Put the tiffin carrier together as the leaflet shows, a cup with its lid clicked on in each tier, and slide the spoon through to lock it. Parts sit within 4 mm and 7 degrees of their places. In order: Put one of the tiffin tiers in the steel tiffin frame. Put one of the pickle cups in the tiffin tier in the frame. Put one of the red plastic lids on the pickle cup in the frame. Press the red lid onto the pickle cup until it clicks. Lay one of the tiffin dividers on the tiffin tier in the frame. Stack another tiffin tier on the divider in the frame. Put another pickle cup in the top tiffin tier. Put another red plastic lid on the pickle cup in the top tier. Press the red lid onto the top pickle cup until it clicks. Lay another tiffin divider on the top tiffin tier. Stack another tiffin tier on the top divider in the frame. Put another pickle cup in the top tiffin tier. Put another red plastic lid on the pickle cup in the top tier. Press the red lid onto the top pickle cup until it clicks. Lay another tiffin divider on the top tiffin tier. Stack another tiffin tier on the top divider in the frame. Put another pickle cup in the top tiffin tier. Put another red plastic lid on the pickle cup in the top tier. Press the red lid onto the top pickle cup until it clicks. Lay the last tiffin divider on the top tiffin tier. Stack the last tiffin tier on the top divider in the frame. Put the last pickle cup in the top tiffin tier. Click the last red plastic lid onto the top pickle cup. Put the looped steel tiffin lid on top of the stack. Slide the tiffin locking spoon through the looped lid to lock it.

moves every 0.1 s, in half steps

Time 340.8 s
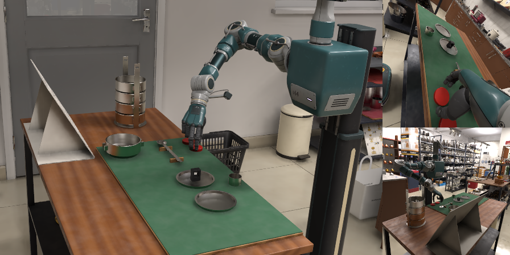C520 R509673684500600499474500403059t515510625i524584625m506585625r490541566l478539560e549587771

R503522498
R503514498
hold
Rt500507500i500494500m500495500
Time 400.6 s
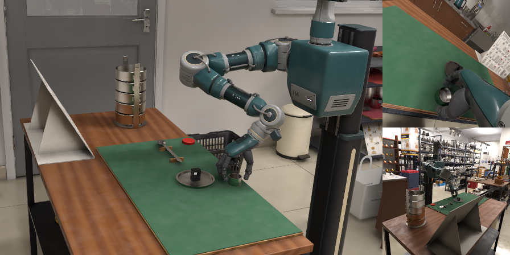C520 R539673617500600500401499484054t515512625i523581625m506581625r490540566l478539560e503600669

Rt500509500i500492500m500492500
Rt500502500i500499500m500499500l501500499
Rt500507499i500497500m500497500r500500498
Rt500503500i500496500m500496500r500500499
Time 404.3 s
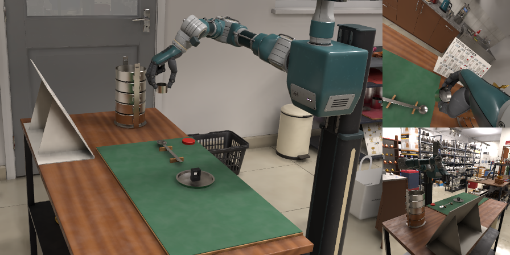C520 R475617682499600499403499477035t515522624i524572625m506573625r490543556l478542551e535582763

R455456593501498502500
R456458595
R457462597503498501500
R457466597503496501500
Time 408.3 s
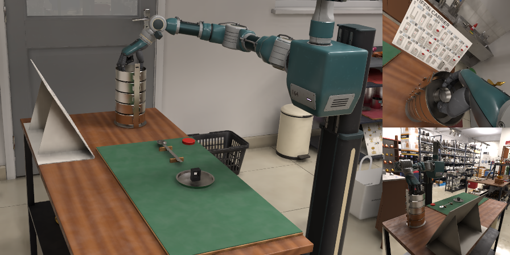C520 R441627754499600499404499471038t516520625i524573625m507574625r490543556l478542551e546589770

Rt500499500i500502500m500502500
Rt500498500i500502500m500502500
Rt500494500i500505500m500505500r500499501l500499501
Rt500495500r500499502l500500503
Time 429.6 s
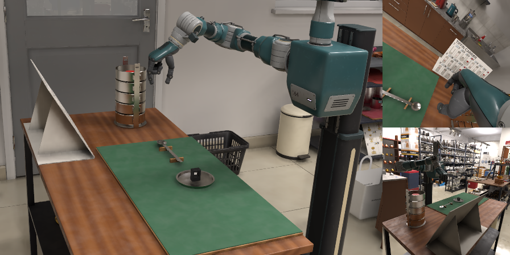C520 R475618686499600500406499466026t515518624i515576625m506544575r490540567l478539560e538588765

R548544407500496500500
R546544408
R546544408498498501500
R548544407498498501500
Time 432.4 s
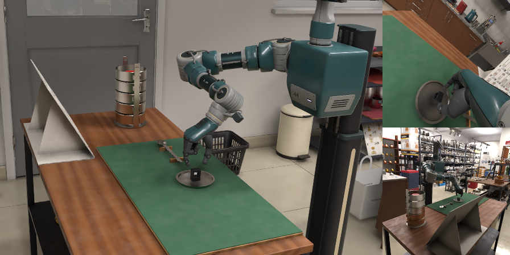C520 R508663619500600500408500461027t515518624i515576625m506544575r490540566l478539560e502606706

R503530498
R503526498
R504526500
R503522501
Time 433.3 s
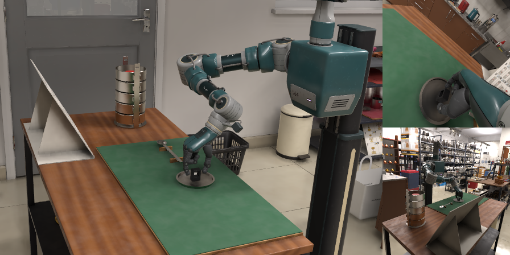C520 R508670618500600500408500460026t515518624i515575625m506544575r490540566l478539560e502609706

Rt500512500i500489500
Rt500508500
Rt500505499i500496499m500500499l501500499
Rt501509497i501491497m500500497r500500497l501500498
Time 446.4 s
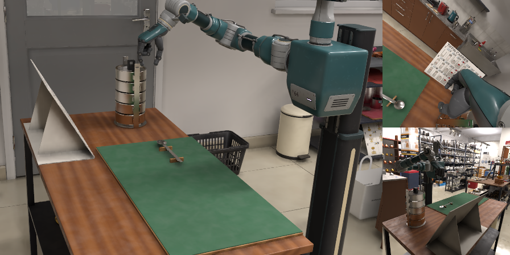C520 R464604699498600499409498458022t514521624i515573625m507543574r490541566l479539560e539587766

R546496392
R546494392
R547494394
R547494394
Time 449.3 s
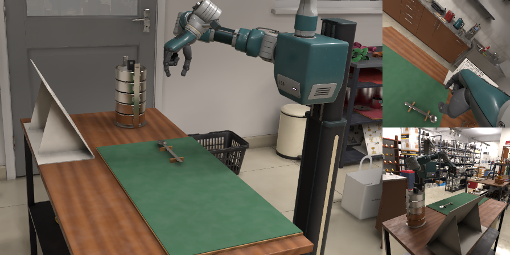C520 R488601661499600498409498458022t514521624i515573625m507543574r490541566l479539560e497577748

B488451501
B488454501
B490460501
B492466500
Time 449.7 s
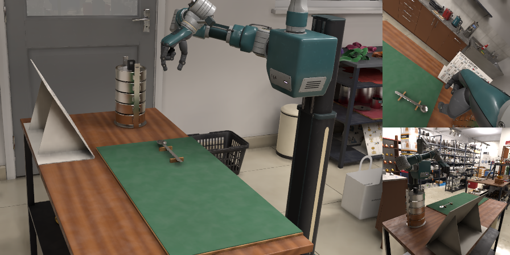C520 R485601680499600498409498458022t514521624i515573625m507543574r490541566l479539560e493577767

B494475500
B496484500
B498493500
hold
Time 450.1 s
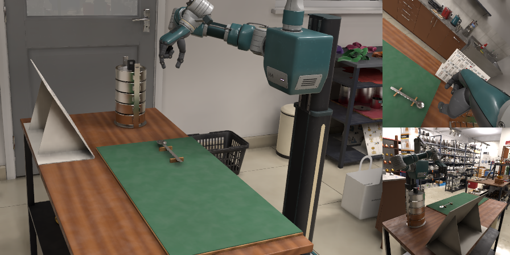C520 R483601686499600498409498458022t514521624i515573625m507543574r490541566l479539560e491577775

hold
hold
hold
hold
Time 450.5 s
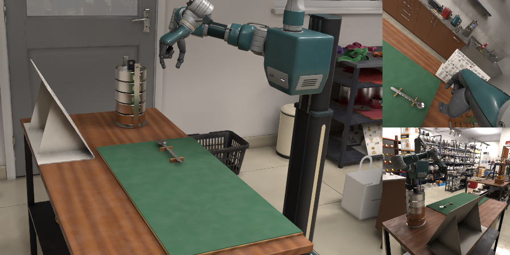C520 R483601686499600498409498458022t514521624i515573625m507543574r490541566l479539560e491577775

hold
hold
hold
Rt501497501i500504501m499500503
Rt501488502i501514502m499502518
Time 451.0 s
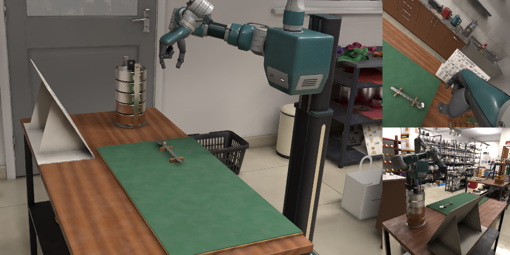C520 R483601686499600499409498458026t515519625i515576626m506543577r490541566l479539560e491577775

Rt500477501i504521501m498521540
Rt500473498i507524498m499553544
Rt500479497i506518497m501553528
Ri505510498m502538509
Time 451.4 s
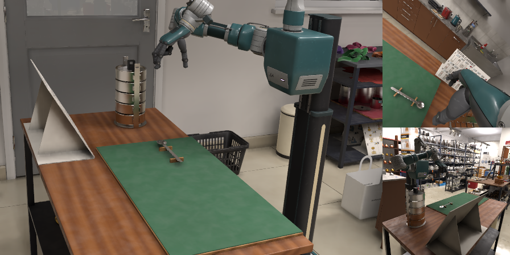C520 R483601686499600499409498458094t515489623i522604625m505595625r490541566l479539560e491577775

Rm501518500
Ri501501500
Rm500503500
R503502498t500502501i500495501m500497500
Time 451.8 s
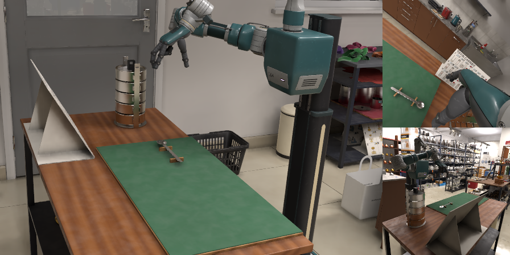C520 R483601686499600499409498458096t515487623i524606624m506606625r490541566l479539560e491577775

R504518495499500505500t500508501i500489501m500491500
R505538493495500512500t500512501i500488500m500488500
R506566487492500518500t500514501i500488500m500488500
R508590482490500522500i500488500m500488500
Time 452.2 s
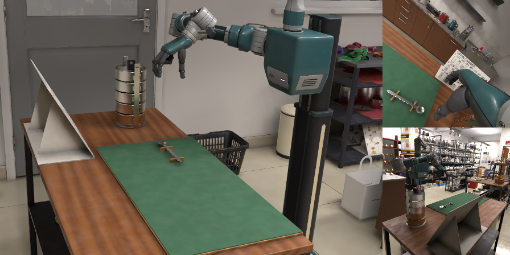C520 R483612684489599495410488458073t515502627i524589625m506592625r490541566l479539560e491582776

R508604479487500526500i500487500m500488500
R510606478487500529500t500503498i500488500m500488500
R511606480487500529500t500508499i500488500m500488500e500562488
R511604480488500528500t500511500i500488500m500488500
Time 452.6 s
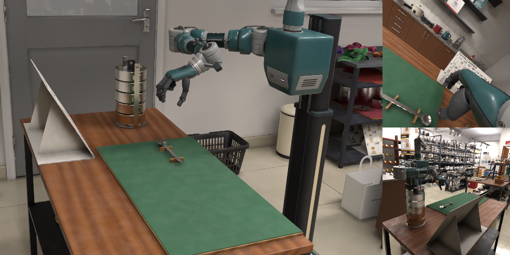C520 R484635679469594486414466461050t515509624i524573625m506576625r490541566l479539560e490595774

R509602481487500526500t500512500i500488500m500488500
R508600482488500523500t500511500i500495500m500489500
R505590488492500518500t500511500i500495500m500495500e511560487
R504576491495500512500t500511500m500496500e510544489
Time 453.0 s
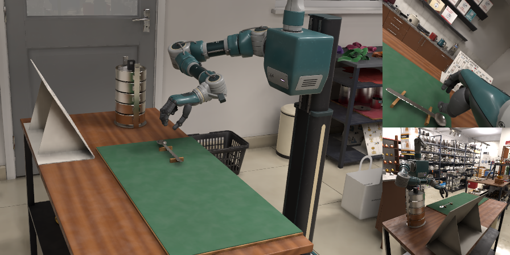C520 R484655676456588480420452463025t515523624i524564625m506565625r490541566l479539560e492610770

R504562495t501500500i500499500m500499500e509532495
R503552498t501505499i500496499m500495499r500500499l500501499e508526498
R502534499t500504500i500499500m500499500r500499500
R502516499
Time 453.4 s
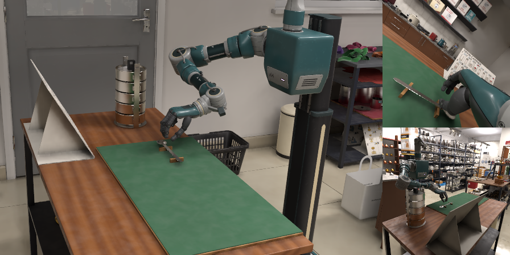C520 R484664675455587479421450464017t515529624i524561625m506561625r490540566l479539559e494616769

R502506499t499500500m500501500l500500501
Rt500501500i500501500
hold
hold
Rt500501500
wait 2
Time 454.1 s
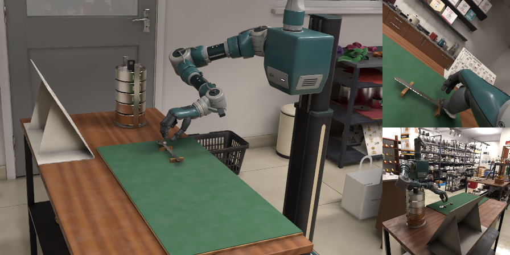C520 R484665675455587479421451464016t515531624i524562625m506562625r490540566l479539560e494617769

R504514500
R504530500
R503536498
R503530498
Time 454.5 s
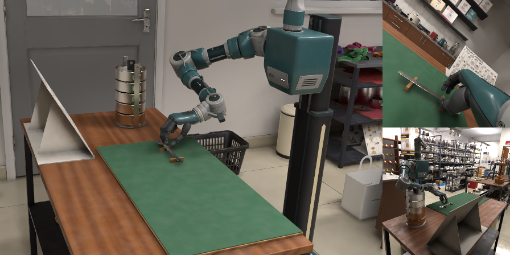C520 R484670675455587480421451464016t515531624i524562625m506562625r490540566l479539560e495619769

R503522498
R503516498e500504496
R502512499e498498497
R502510499
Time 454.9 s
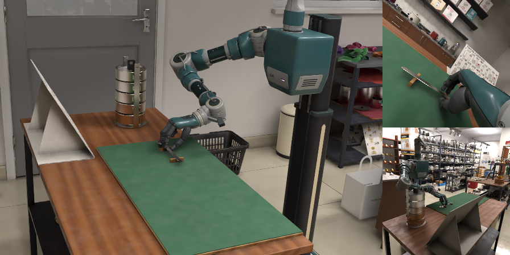C520 R484674675455587480421450464016t515531624i524562625m506562625r490540566l479539560e495621768

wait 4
Rt500498501
hold
Rt500497501
hold
hold
R499502498
R497502495t500496500
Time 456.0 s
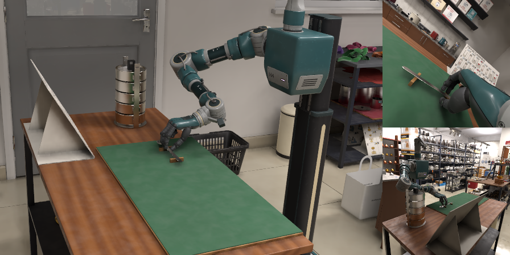C520 R484674675455587479421451464015t515532624i524562625m506562625r490540566l479539560e495621768

R494502494
R494502494
R495502496t501498501
hold
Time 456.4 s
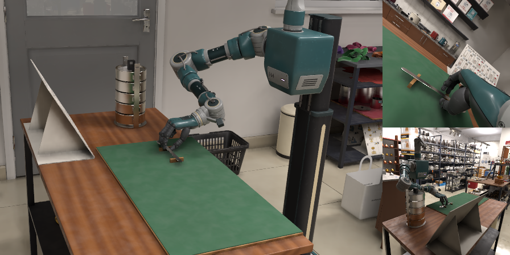C520 R483674674455587479421451464017t514530624i524562625m506562625r490540566l479539560e495621767

hold
Rt501501500i500497500m500498500
Rt501505500i500495500m500496500
Ri500495500
Rt500504500i500495500m500496500
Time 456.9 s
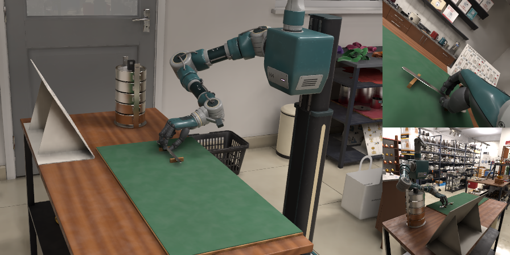C520 R483674674455587480421451464010t515534624i524558626m506559625r490540566l479539560e495621767

Rt500499500i500498500m500496500
Rt500499500i500500499m500496500
Rt500505499i499497499m500499499l500500499
Rt501511497i499494498m500498498r500501498l500500497
Rt501515495i499493498m500496497r500500497l501500497
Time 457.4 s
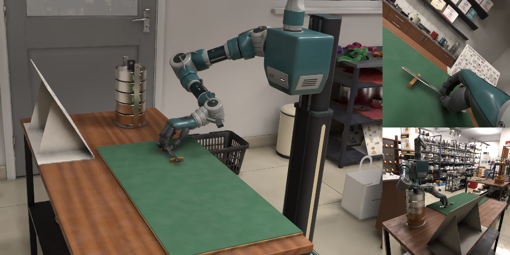C520 R483674674455587479421451464007t515535624i524557626m506557625r490540565l478539559e495621767

Rt501512496i499493497m500495497r500500497
R502496499t501506498i499495498m500495498r500500497l501501498
Rr500500497l501500498
R502494499r500500497l500500498
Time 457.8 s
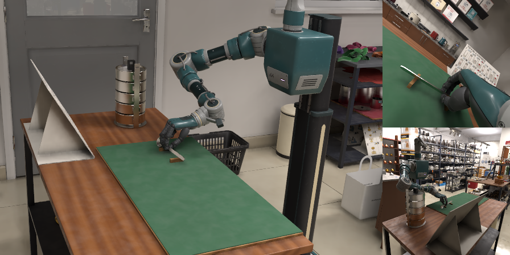C520 R483674674455587480421451464000t516540623i524554624m506555624r490540562l479540556e495621767

Rt500507498r500500497l500500498
hold
Ri499495499r500501497l500501498
hold
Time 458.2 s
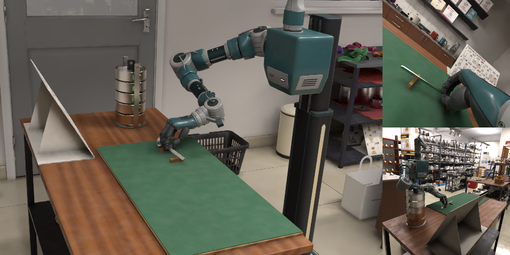C520 R483674674455587479421451464000t515540623i524554625m506555624r491540558l479540553e495621767

hold
Rt501508497i499495498m499495498r499501499l500501499
hold
Re514526515
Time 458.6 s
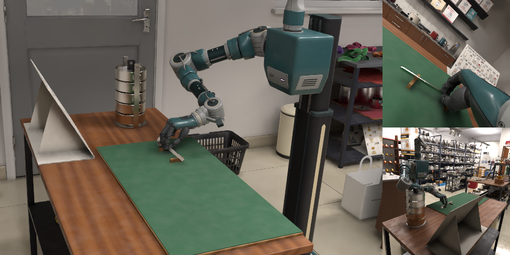C520 R483674674455587479421451464000t515540623i524553625m506554624r490541557l478542552e495621767

Rr500502499l500500499e531552528
Re540562532
Re542562529
R502500499499500503500e545562525
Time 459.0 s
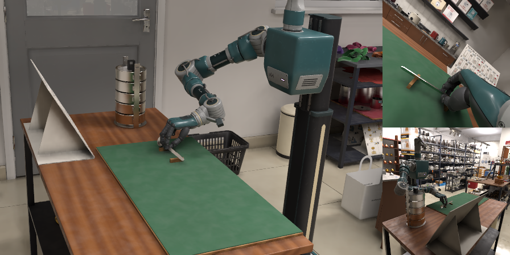C520 R483674674455587480421451464000t515540623i524553625m505554624r490543556l478542551e502633773

Re547560521
Re551558516
Re555558514
R503498501e559556510
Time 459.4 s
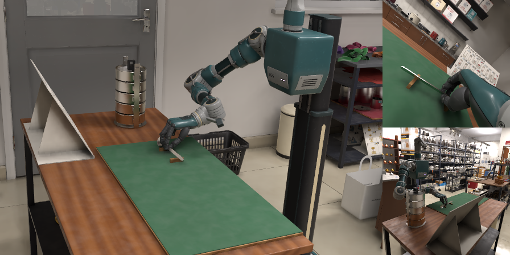C520 R483674674455587479421450464000t515540623i524553625m505554624r490543556l478542551e513645776

Re561556506
Re564554499
Re569554495
Re573550490
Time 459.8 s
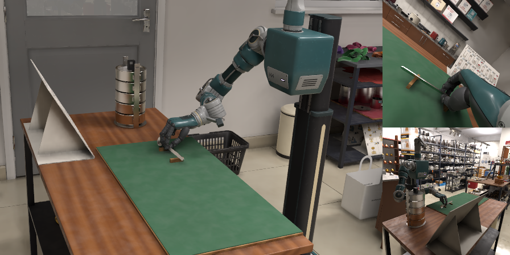C520 R483674674455587479421450464000t515540623i524553625m505554624r490543556l478542551e526657776

Rt500508498e574548484
Re576546479
R502496499e571538475
R502484499e540520481
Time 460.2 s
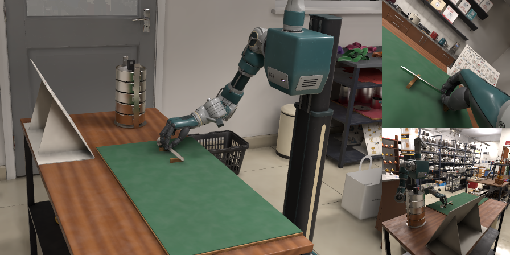C520 R483673674455587479421450464000t515540624i524553625m505554624r490543556l478542551e542666772

R501468502t500509497m500494497
R499446505
R498426513499502503500
R492412526498500508500
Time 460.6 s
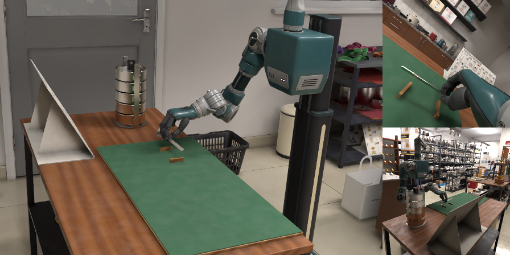C520 R482663675454586478422449464000t515540624i524553625m506554624r490543556l478542551e541666770

R488408542497500511500e467478526
R482410557495500515500e467472547
R476416563493500516500
R470420564493498516500
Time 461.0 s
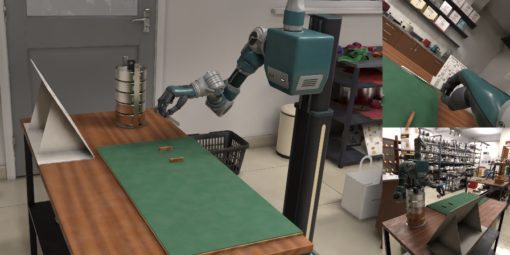C520 R478644686446580475427441466000t515540624i524553625m506554624r490543556l478542551e535661779

R464420561491498517500
R457420557492500518500
R453422555494500517500e476452558
R455422554494500517500e479446563
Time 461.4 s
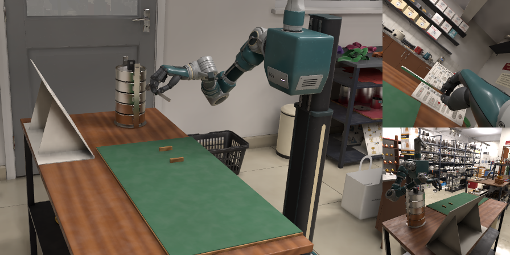C520 R468627699437572470435430469000t515540624i524553625m506554624r490543556l478542551e530652791

R460420558492500518500e489446564
R467420563491500517500
R472424567493500516500
R474436578493500516500
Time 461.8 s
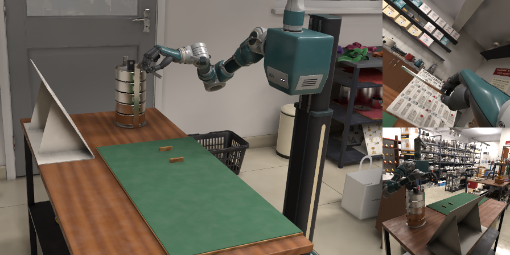C520 R460610712429562466444422473000t515540624i524553625m506554624r490543556l478542551e529641805

R475450589495500515500
R478470596497498511500
R478488601498500508500
R476498605499500505500
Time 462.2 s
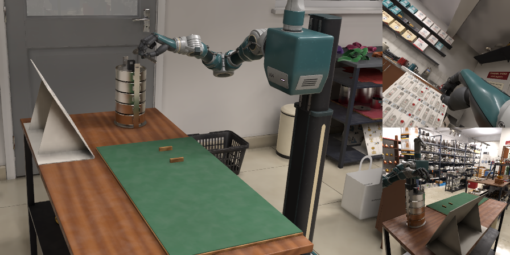C520 R454603733425555464451416476000t515540624i524553625m506554624r490543556l478542551e542630821

R474498606499500505500
R470498603497500506500
R466500601497502506500
R461502599498502508500
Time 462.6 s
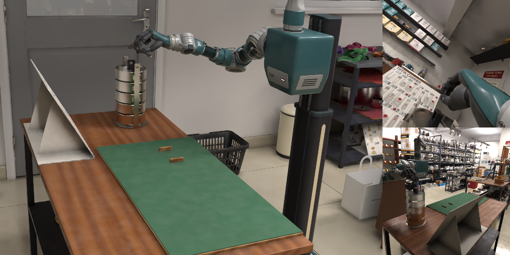C520 R447603755423551462454414477000t515540624i524553625m506554624r490543556l478542551e556625828

R455502598497500511500
R455502598495500512500
R457502597494500513500
R462506597491500519500
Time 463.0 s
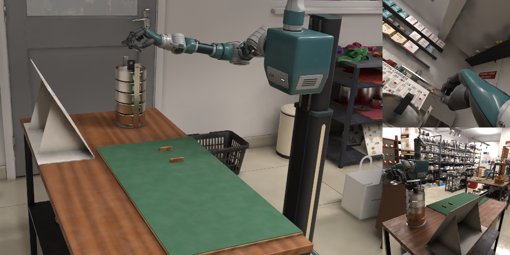C520 R437603776419543461462410480000t515540624i524553625m506554624r490543556l478542551e559618832

R466512596488500528500
R470516592486498531500
R475516584485498534500
R474520575484498532500
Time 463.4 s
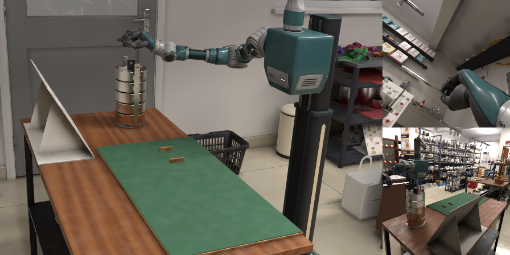C520 R430605796412520457483402490000t515540624i524553625m506554624r490543556l478542551e556624829

R472528563485498530500
R468536540489500525500e437534463
R465544516493500520500e434536455
R467544496495500515500
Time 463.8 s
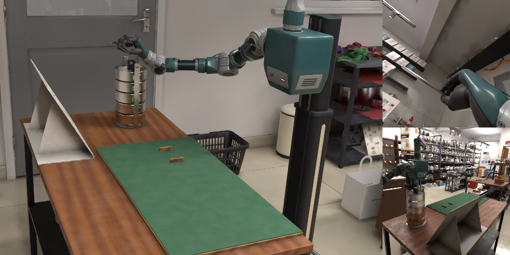C520 R422612806411499455502400498000t515540624i524553625m506554624r490543556l478542551e544631822

R475538489496500509500
R487524489
R496510493
R501502497500500500500
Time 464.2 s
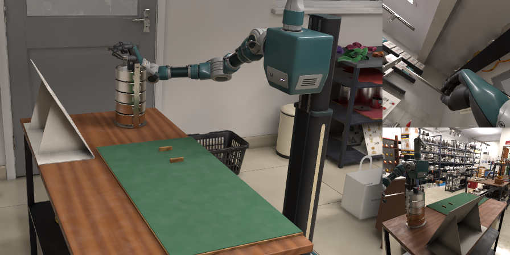C520 R418618804411495455506400500000t515540624i524553625m506554624r490543556l478542551e538634816

hold
hold
hold
hold
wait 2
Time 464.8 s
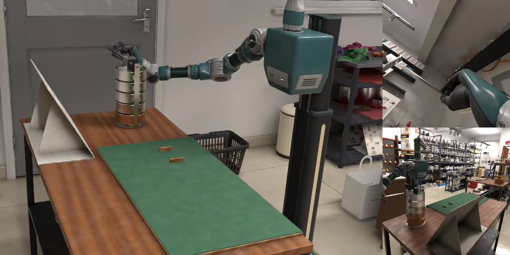C520 R418618804411495455506400500000t515540624i524553625m506554624r490543556l478542551e537634816

R508494486497502499500
R512492477
R512494477497502499500
R507494484497502499500
